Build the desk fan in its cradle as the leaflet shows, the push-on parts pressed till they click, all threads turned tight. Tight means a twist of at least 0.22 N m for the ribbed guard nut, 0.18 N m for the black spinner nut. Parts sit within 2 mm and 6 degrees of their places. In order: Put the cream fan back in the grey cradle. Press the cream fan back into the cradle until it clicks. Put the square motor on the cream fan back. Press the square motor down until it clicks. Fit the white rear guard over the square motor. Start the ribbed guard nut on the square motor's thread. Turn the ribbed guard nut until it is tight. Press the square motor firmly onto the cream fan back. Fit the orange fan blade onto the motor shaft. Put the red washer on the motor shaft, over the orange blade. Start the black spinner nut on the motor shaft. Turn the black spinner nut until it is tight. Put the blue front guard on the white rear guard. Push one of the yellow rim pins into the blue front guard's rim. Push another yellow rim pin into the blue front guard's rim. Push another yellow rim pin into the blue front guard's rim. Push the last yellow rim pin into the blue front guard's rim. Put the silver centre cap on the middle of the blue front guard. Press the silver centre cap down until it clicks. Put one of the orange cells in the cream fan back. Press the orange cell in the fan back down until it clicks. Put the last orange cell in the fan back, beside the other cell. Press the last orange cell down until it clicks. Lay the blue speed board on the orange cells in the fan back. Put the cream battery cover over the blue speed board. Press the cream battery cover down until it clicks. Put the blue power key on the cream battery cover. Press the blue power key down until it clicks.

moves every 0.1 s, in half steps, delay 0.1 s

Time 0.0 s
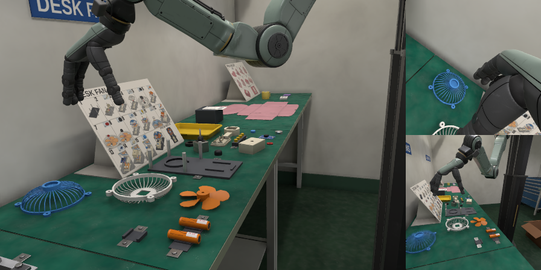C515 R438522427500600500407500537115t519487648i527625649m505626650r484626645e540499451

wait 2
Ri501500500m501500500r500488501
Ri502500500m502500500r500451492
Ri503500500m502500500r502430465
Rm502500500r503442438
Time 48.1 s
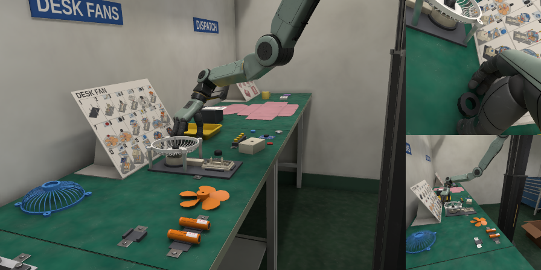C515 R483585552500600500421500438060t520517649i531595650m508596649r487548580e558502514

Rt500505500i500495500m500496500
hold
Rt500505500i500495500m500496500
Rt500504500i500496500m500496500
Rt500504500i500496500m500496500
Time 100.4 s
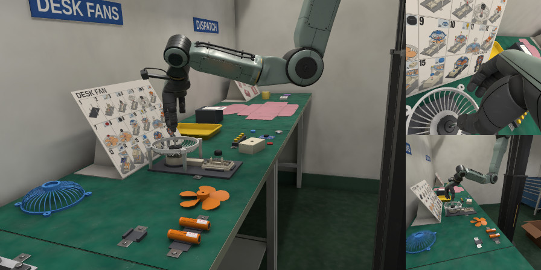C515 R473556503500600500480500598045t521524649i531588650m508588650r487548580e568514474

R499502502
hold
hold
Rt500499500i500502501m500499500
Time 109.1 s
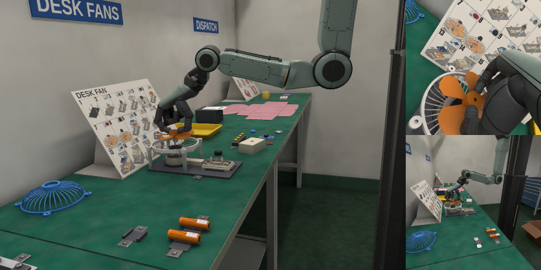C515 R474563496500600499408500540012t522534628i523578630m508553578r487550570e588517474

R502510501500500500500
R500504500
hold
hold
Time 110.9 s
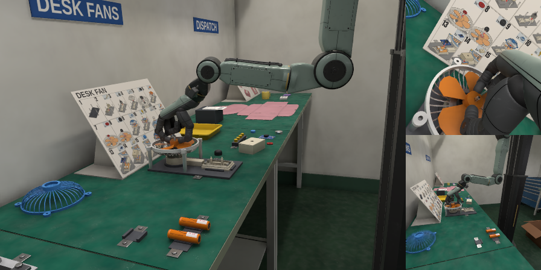C515 R474570496499600497408500540013t522534628i523579630m508553578r487550570e589517474

Rr500499500
Rt500499500i500501500
Rt500498500i500501500
Rt500494500i499506499m500500501
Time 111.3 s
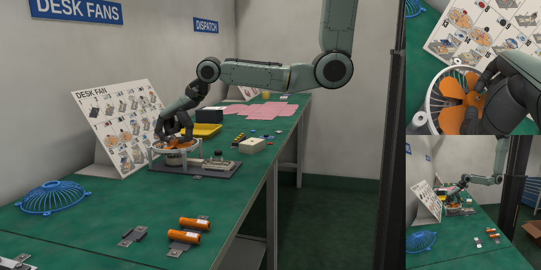C515 R474570496499600497408500540015t522532628i523580631m508553578r487549570e589517474

Ri499506500m500499505r500499505
Ri499504500m500500507r500499507
Ri500501500m500500507r500499507
Rm500500506r500500505
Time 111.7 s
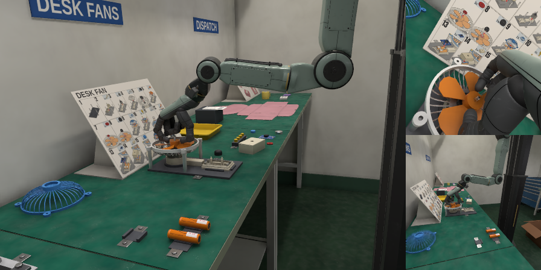C515 R474570496499600497408500540023t522527628i522586630m508552585r487548576e589517474

Rm500500504
hold
Rr500500501
R500490500
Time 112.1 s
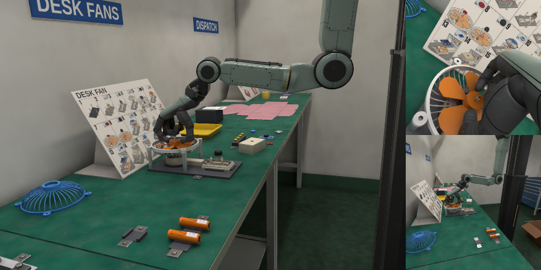C515 R474570496499600497408501540023t522527628i522586630m508552589r487548579e589517474

R500476500
R500468500
R500468500
R500476500
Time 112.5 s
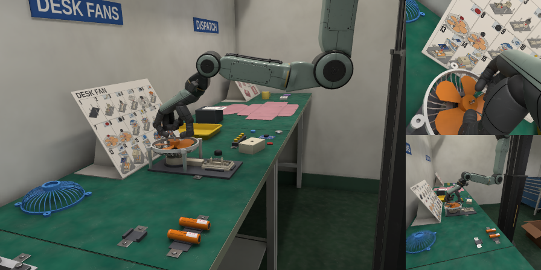C515 R474564496499600497408500540023t522527628i522586630m508552589r487548580e589517474

R500490500
hold
hold
R500490500
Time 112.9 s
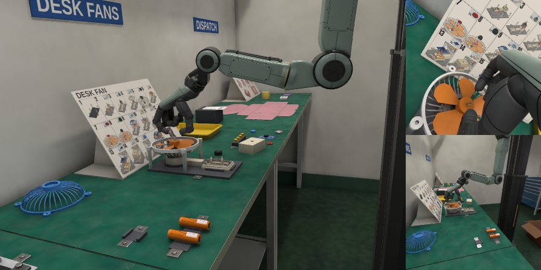C515 R475563496499600497408501540023t522527628i522586630m508552589r487548580e589517474

R500480500
R500476500
R500478500
R500478500
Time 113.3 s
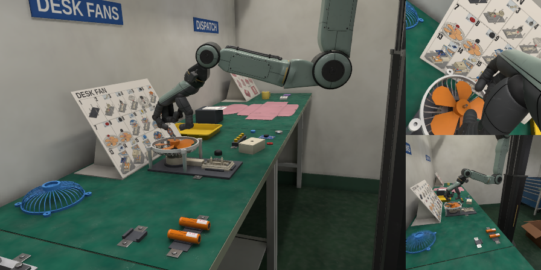C515 R474558496499600497408500540023t522527628i522586630m508552589r487548580e588517475

R500480500
R500486500
hold
hold
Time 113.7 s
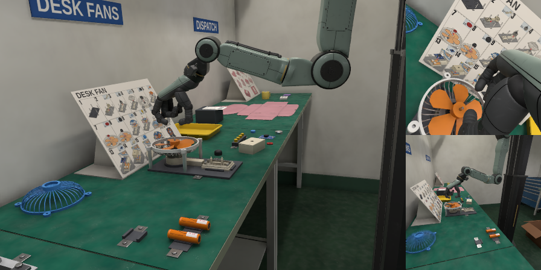C515 R474555496499600497408500540023t522527628i522586630m508552589r487548580e587517475

hold
B500500499
B500500494
B500500488
B500500482
B500500476
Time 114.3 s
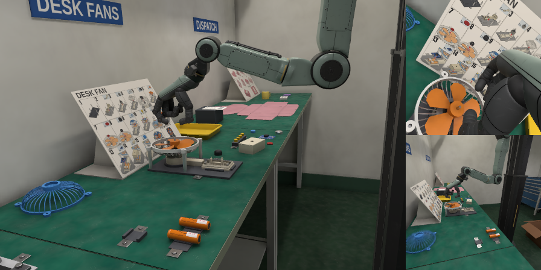C515 R475555499499600497409500542023t522527628i522586630m508552589r487548580e587517475

R501500503 B500500470
B500500464
B500500459
B500500454
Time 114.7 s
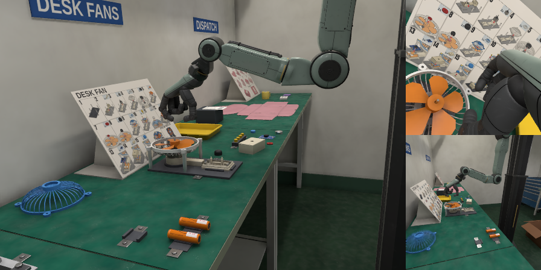C515 R480555515499600497415500552023t522527628i522586630m508552589r487548580e589517478

B500500450
B500500446
B500500443
R502500501 B500500440
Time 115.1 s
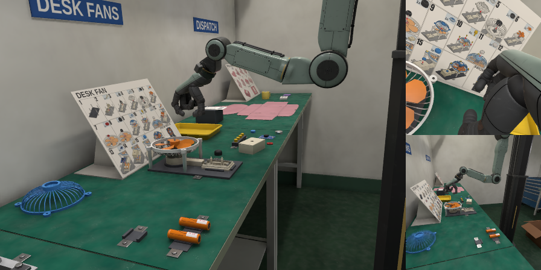C515 R490555536498600497424500565023t522527628i522586630m508552589r487548580e591517482

B500500437
B500500435
B500500433
R500500500 B500500431
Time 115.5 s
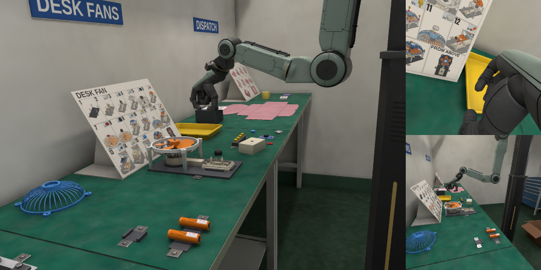C515 R506555559498600498439501579023t522527628i522586630m508552589r487548580e594517486

B500500431
B500500432
B500500433
B500500434
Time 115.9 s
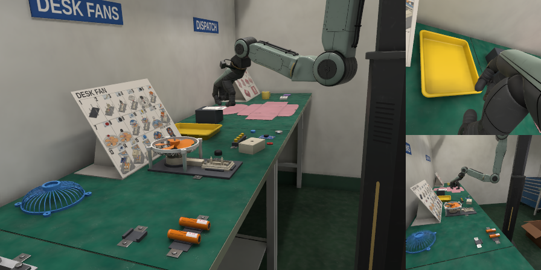C515 R528555579497600498457501590023t522527628i522586630m508552589r487548580e599517489

B500500435
B500500437
B500500441
B500500444
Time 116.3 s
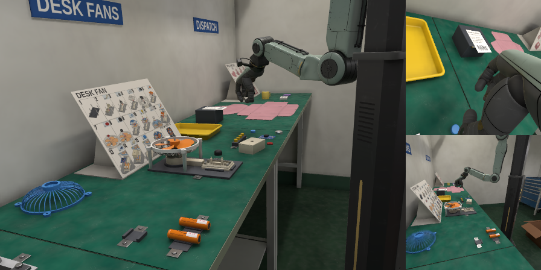C515 R548555592497600499473501596023t522527628i522586630m508552589r487548580e603517491

B500500448
B500500452
B500500457
B500500462
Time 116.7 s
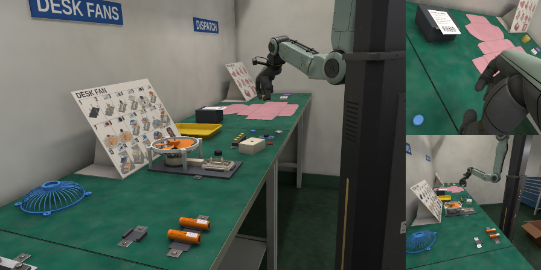C515 R569555600497600499488501599023t522527628i522586630m508552589r487548580e607517492

R498500499 B500500467
B500500473
B500500479
B500500485
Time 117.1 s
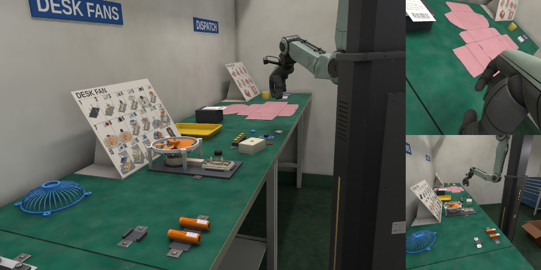C515 R581555603497600499498500600023t522527628i522586630m508552589r487548580e609517492

R497500501 B500500491
B499500496
B493500499
B483500501
